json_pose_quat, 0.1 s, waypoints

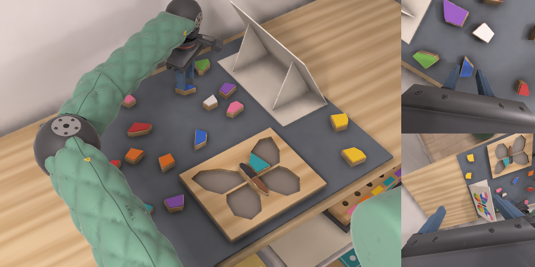R 666 -391 430, 0 0 -100, 0 100 0, 110. L 933 -88 54, 0 0 -100, -57 82 0, 38. Camera -71 392 1092, 59 -31 -75, -46 -89 0
{"right": {"position": [0.666, -0.391, 0.430], "rotation": [0.001, 0.000, -1.000, 0.000], "gripper": 0.110}, "left": {"position": [0.933, -0.088, 0.054], "rotation": [0.000, 0.301, -0.954, -0.002], "gripper": 0.038}}

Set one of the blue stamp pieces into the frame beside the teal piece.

{"right": {"rotation": [0.000, 0.000, -1.000, 0.000]}, "left": {"position": [0.934, -0.088, 0.039]}}
